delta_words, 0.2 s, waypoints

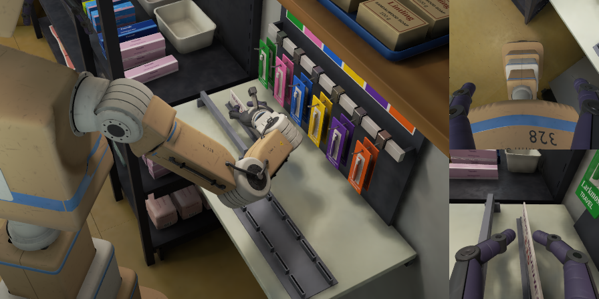R 65 1033 1134, -28 45 85, 94 -7 34, 22, tips 0 -19 146, 0 19 147. L -370 687 1024, 0 100 0, 98 0 -21, 126, tips 0 75 146, 0 -74 147. Base. Camera 1124, 1 73 68, 100 -1 0

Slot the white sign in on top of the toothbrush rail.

R right 10 down 14 away 3 ccw 1 open 1t500499500i500501500 L right 0 B500500500
